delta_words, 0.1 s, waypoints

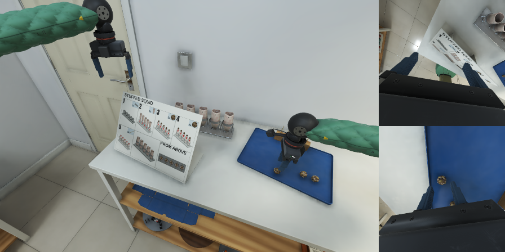R 389 568 445, 0 100 0, 34 0 94, 42. L -299 262 657, 0 100 0, 100 0 0, 110. Base. Camera 637, 0 63 78, 100 0 0

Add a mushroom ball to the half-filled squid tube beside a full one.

R left 2 down 1 away 1 tipaway 0 L down 1 away 1 tipaway 0 B500500500
